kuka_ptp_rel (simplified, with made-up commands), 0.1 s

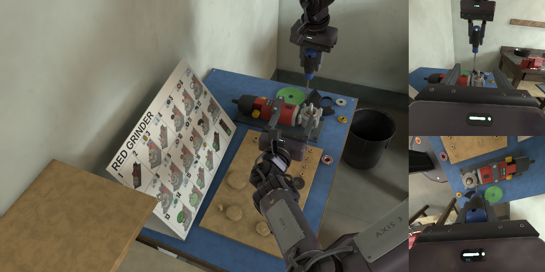R joints 118 47 -126 118 -72 9 -104, 419 -227 234, -2 -6 -100, 98 -18 -1, 33. L joints 48 44 -94 94 4 40 -132, 412 -54 192, 0 -100 1, -100 0 0, 75. Torso joints 848. Base. Camera 269 607 898, 36 -55 -75, -90 -43 -12

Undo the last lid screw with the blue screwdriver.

R: PTP_REL {A1 -0.86, A2 0.73, A3 1.07, A4 0.08, A5 -0.74, A6 0.26, A7 11.83}
R: GRIP(0.4)
L: PTP_REL {A1 0.02, A2 0.03, A3 0.01, A4 0.07, A5 -0.02, A6 -0.04, A7 0.01}
